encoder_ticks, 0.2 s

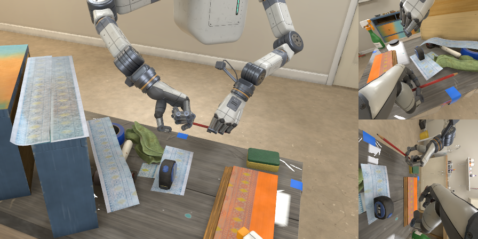R joints 27 76 -43 86 124 -42 -120, 472 -348 158, 61 -8 -79, 7 100 -5, 15, tips 18 26 107, 17 68 107, 6 43 75, -10 40 66, -21 39 60. L joints 43 4 -75 74 51 -44 26, 372 -186 68, -30 -29 -91, -71 71 1, 0, tips 17 -35 106, 19 -52 108, 6 -44 68, -10 -41 60, -21 -40 54. Torso joints 487. Camera 1105 -646 612, -78 37 -51, 41 91 4
2352,2908,1557,3022,3454,1565,679,15,18,26,107,17,68,107,6,43,75,-10,40,66,-21,39,60,2539,2092,1193,2895,2623,1551,2342,0,17,-35,106,19,-52,108,6,-44,68,-10,-41,60,-21,-40,54,487

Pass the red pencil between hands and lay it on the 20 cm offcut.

2350,2910,1559,3070,3437,1562,668,14,18,26,106,17,68,107,6,44,74,-10,41,66,-21,39,60,2602,2084,1199,2883,2646,1478,2327,0,18,-37,105,20,-50,107,6,-44,68,-10,-41,60,-21,-40,54,487
